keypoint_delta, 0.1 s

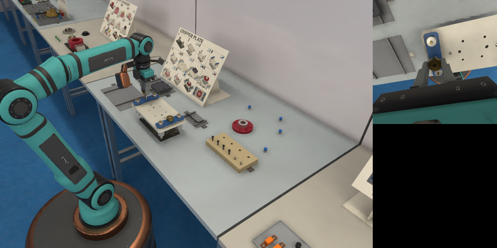R -193 709 1216, 0 100 0, 59 0 -81, 28. Base. Camera 1700, 0 59 80, 100 1 0

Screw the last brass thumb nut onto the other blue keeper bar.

R501503499516500479484500523 B500500500
